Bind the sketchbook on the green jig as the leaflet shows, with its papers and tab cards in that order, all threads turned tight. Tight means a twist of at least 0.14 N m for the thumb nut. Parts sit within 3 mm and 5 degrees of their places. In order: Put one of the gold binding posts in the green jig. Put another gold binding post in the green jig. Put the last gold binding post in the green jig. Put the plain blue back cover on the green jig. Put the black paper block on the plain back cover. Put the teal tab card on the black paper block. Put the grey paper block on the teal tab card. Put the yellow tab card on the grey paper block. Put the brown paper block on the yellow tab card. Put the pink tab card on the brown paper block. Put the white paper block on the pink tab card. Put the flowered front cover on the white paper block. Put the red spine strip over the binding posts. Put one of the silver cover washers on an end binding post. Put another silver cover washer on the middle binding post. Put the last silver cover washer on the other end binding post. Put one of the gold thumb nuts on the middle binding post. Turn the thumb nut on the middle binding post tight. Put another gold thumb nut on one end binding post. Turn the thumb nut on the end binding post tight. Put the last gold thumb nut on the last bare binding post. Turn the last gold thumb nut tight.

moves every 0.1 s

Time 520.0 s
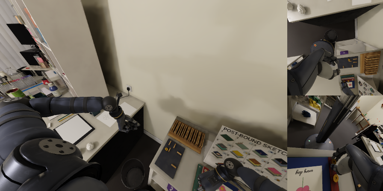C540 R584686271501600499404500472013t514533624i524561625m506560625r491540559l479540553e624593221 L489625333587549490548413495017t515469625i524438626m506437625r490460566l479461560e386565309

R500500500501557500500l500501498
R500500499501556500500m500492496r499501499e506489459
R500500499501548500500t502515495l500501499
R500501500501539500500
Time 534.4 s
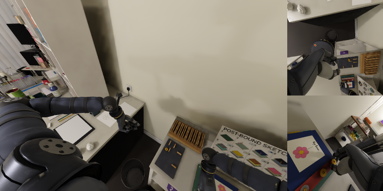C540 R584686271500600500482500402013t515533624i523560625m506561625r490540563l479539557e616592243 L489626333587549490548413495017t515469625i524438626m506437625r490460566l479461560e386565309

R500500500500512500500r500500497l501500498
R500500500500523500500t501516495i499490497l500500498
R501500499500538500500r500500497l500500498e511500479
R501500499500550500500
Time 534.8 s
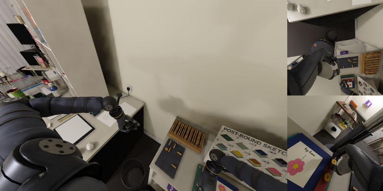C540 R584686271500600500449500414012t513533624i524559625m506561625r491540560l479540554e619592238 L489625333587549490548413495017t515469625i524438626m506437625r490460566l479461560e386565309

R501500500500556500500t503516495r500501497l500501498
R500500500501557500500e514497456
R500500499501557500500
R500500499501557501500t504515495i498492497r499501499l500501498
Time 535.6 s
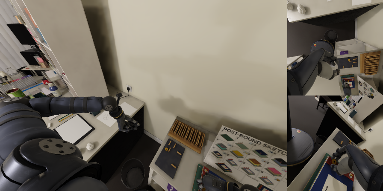C540 R584686271500600500418500558012t514533624i525560625m506561625r490542556l478542551e627588204 L489625333587549490548413495017t515469625i524438626m506437625r490460566l479461560e386565310

R500500500500525500500
R500500499500521500500
R500500499500519500500
R499500499500518500500t503514496m500493497
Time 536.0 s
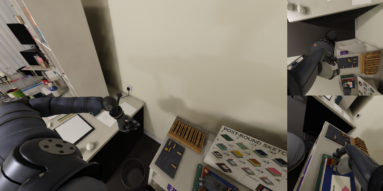C540 R584686271500600500440500580012t515533624i525560625m506560625r490543556l478542551e628586200 L489625333587549490548413495017t515469625i524438626m506437625r490460566l479461560e386565309

R499500500500517500500t502513496m500494497
R500500500500517500500t503514496
R500500500500518500500
R500500500500520500500t503515495i497491497m500493497
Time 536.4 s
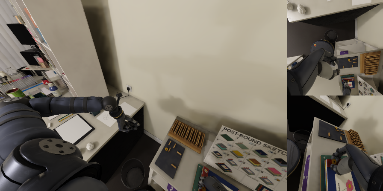C540 R584686271500600499460500592012t514533624i525560625m506560624r490543556l478542551e623592191 L489625333587549490548413495017t515469625i524438626m506437625r490460566l479461560e386565309

R500500500501521500500t503516495
R500500500501524500500
R500500500500527499500i498490496
R500500501500530499500e474525483
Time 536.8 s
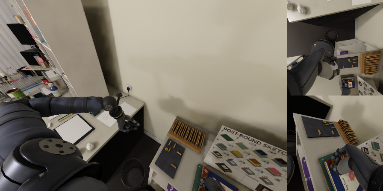C540 R584686271500600500501500600012t514533624i524560625m506560624r490543556l478542551e614601181 L489625333587549490548413495017t515469625i524438626m506437625r490460566l479461560e386565310

R500500501500534500500
R500500501500539500500
R500500500500544499500
R500500500500548499500e446540502
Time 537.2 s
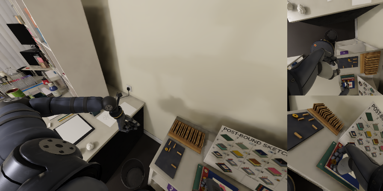C540 R584686271499600500551500586012t514533624i524560625m506560624r490543556l478542551e597615176 L489625333587549490549413495017t515469625i524438626m506437625r490460566l479461560e386565309

R500500501500550499500
R500500501500551500500
R500500501499551500500e443532530
R500500501499549499500
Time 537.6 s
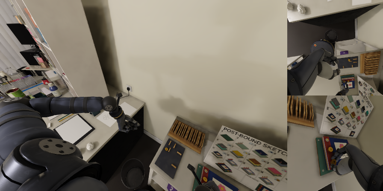C540 R584686271499600500599501517012t514532624i524560625m506560624r490543556l478542551e572631184 L489625333587549490548413495017t515469625i524438626m506437625r490460566l479461560e386565309

R501500501499547499500
R500500500499542500500e464512538
R500500500500532500500
R500500500500520500500
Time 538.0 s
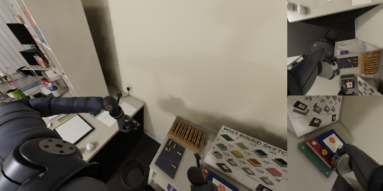C540 R584686271500600501592500462012t514532624i524559625m506560624r490543556l478542551e556637198 L489625333587549490548413495017t515469625i524438626m506437625r490460566l479461560e386565309

R500499500500509500500
hold
hold
R501500500500498500500t502510497i499494498m500496498
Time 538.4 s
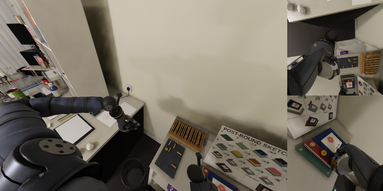C540 R584686271500600500591500458012t514532624i524559625m506560624r490543556l478542551e554637201 L489625333587549490548413495017t515469625i524438626m506437625r490460566l479461560e386565309

R501500500500495500500t500502500i500499500m500499500
R500500500500489500500t500499500i500501500m500501500
R500500500500480500500t500498500i500503500m500503500
R500500500500466500500t500497500i500504500m500504500e530493470
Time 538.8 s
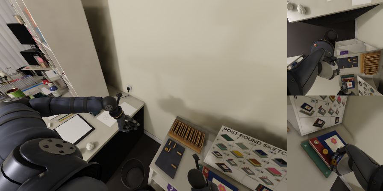C540 R584686271500600500597500474016t514530624i524561625m506562625r490543556l478542551e557636196 L489625333587549490548413495017t515469625i524438626m506437625r490460566l479461560e386565309

R500500500500453500500
R500500499500446500500
R500500499500444500500e562468463
R499500499500443500500t501499500i500501500m500501500r500500503l500499504
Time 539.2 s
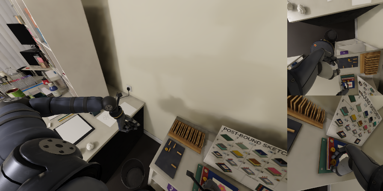C540 R584687271501600499582500558021t514528624i524564625m506565625r490543556l478542551e579628181 L489625333587549490548413494017t515469625i524438626m506437625r490460566l479461560e386565310

R500500500500443501500r500499504l500499503
R500500500500444501500i500502500r500498507l501498506e565453494
R500499500501447501500m500501500r500499504l500500503
R501500499501452501500r500501503l500500503
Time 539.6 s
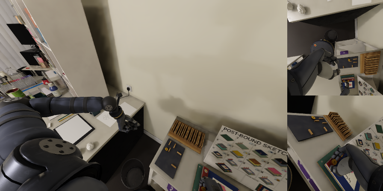C540 R583687271501600500514500599023t515527624i524566625m506566625r490541562l478540556e606609178 L489625333587549490548413495017t515469625i524438626m506437625r490460566l479461560e386565309

R501500499500458501500r500500502l500500502
R501499500500463501500
R501499501500467501500
R502499501500472501500r500499501l500500501
